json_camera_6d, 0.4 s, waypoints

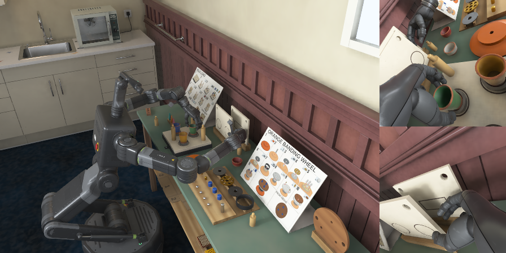R 250 35 1879, -32 -6 94, 93 -21 31, 31, tips 15 24 124, 24 70 125, 6 70 125, -10 40 66, -21 39 59. L 18 0 1990, 6 86 51, -84 -24 49, 57, tips 15 -11 125, 24 -83 126, 6 -83 126, -10 -41 64, -21 -40 58. Base. Camera 1120, -4 -86 -51
{"right": {"position": [0.250, 0.035, 1.879], "rotation": [-0.186, -0.975, -0.122, 0.928, -0.215, 0.305], "gripper": 0.031, "thumb": [0.015, 0.024, 0.124], "index": [0.024, 0.070, 0.125], "middle": [0.006, 0.070, 0.125], "ring": [-0.010, 0.040, 0.066], "little": [-0.021, 0.039, 0.059]}, "left": {"position": [0.018, 0.000, 1.990], "rotation": [-0.543, 0.456, -0.705, -0.838, -0.239, 0.491], "gripper": 0.057, "thumb": [0.015, -0.011, 0.125], "index": [0.024, -0.083, 0.126], "middle": [0.006, -0.083, 0.126], "ring": [-0.010, -0.041, 0.064], "little": [-0.021, -0.040, 0.058]}, "base": [0.000, 0.000, 0.000]}

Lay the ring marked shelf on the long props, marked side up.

{"right": {"position": [0.250, 0.035, 1.879], "rotation": [-0.185, -0.975, -0.122, 0.928, -0.214, 0.305], "gripper": 0.031, "thumb": [0.015, 0.025, 0.124], "index": [0.024, 0.070, 0.126], "middle": [0.006, 0.070, 0.125], "ring": [-0.010, 0.040, 0.065], "little": [-0.021, 0.039, 0.059]}, "left": {"position": [0.024, -0.034, 1.979], "rotation": [-0.468, 0.420, -0.778, -0.880, -0.144, 0.452], "gripper": 0.057, "thumb": [0.015, -0.011, 0.125], "index": [0.024, -0.083, 0.126], "middle": [0.006, -0.083, 0.126], "ring": [-0.010, -0.040, 0.066], "little": [-0.021, -0.040, 0.059]}, "base": [0.000, 0.000, 0.000]}
